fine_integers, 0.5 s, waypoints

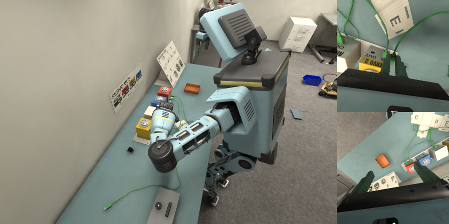R 405 -150 438, 0 0 -100, 0 100 0, 110. L 377 347 111, 22 13 -97, -48 88 1, 14. Base. Camera -89 833 914, 45 -57 -69, -79 -62 0
40541,-15019,43814,-4,31387,11,11000,37736,34706,11108,-7168,28018,1066,1394,0,0,0

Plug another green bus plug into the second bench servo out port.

40568,-15059,43803,-5,31390,25,11000,40069,27992,6707,-5182,28396,757,0,-8,-28,-1
